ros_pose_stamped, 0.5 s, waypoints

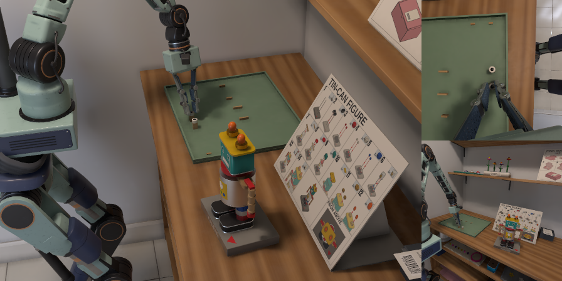R 436 113 56, 9 -24 -97, -95 -31 -1, 16. Base. Camera 222 -1551 1012, 14 83 -54, 98 -18 -4
pose: {position: {x: 0.4362, y: 0.1133, z: 0.0558}, orientation: {x: 0.803, y: -0.582, z: 0.105, w: 0.072}}
gripper: {position: 0.0159}
base: {forward: 0.0000, left: 0.0000, turn_left: 0.000}

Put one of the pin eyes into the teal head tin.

pose: {position: {x: 0.4358, y: 0.1128, z: 0.0702}, orientation: {x: 0.805, y: -0.578, z: 0.106, w: 0.076}}
gripper: {position: 0.0000}
base: {forward: -0.0001, left: 0.0001, turn_left: 0.000}
